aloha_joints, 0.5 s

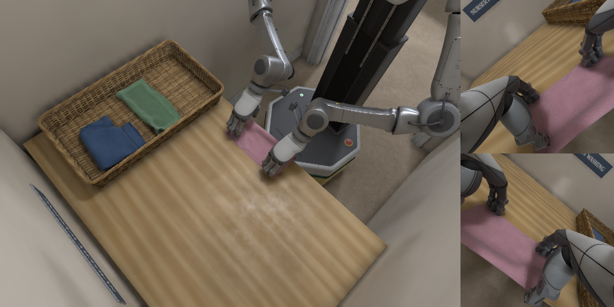R joints 33 15 -69 85 5 -66 69, 575 28 21, -7 1 -100, 98 17 -6, 85, tips 10 0 134, 25 101 135, 7 101 136, -11 102 132. L joints 20 36 -55 97 7 -62 68, 577 204 19, -6 -2 -100, -100 -6 6, 76, tips 11 -5 134, 25 -97 135, 7 -96 135, -12 -97 131. Torso joints 893. Base. Camera 1070 496 1089, -31 -34 -89, -80 60 6
[0.354, 0.629, -0.962, 1.688, 0.115, -1.084, 1.181, 0.73, 0.011, -0.005, 0.134, 0.025, -0.097, 0.135, 0.007, -0.096, 0.135, -0.012, -0.097, 0.131, 0.576, 0.269, -1.203, 1.475, 0.088, -1.156, 1.209, 0.82, 0.010, 0.000, 0.134, 0.025, 0.101, 0.135, 0.007, 0.101, 0.136, -0.011, 0.102, 0.132, 0.893, 0.000, 0.000, 0.000]

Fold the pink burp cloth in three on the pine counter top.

[0.333, 0.633, -0.963, 1.714, 0.102, -1.097, 1.186, 0.72, 0.011, -0.004, 0.134, 0.025, -0.097, 0.135, 0.006, -0.096, 0.135, -0.012, -0.097, 0.131, 0.557, 0.286, -1.203, 1.500, 0.076, -1.158, 1.210, 0.82, 0.010, 0.000, 0.133, 0.025, 0.102, 0.135, 0.007, 0.101, 0.135, -0.011, 0.102, 0.132, 0.893, 0.000, 0.000, 0.000]
